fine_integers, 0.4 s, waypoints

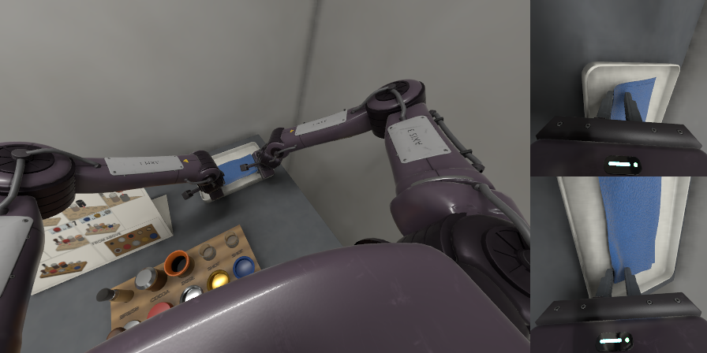R 599 -175 26, 49 7 -87, 86 10 50, 20. L 575 33 27, 50 6 -86, 86 10 50, 20. Base. Camera 125 -27 658, 54 -21 -81, -36 -93 0
59852,-17528,2643,18214,20565,5532,2026,57520,3308,2654,18232,20435,5490,2024,0,0,0

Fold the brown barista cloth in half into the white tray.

59619,-17484,3124,18214,20565,5527,2026,57261,3230,3076,18233,20435,5486,2024,-5,10,0
